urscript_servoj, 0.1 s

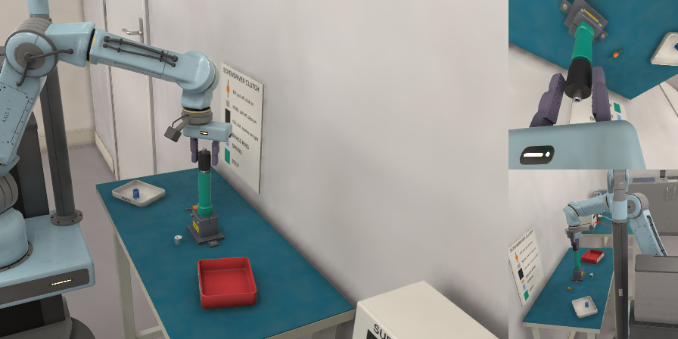R joints -45 24 25 85 -36 88 -93, 290 452 203, -1 0 -100, -67 -75 1, 37. Torso joints 319. Base. Camera 1323 72 669, -81 42 -41, 44 90 3
servoj([-0.7939, 0.4113, 0.4382, 1.4809, -0.6212, 1.5413, -1.6178])
rq_move(125)
set_torso([0.319])
set_base([0.000, 0.000, 0.0000])

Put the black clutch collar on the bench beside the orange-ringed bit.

servoj([-0.8619, 0.4135, 0.3580, 1.4630, -0.5901, 1.5505, -1.2030])
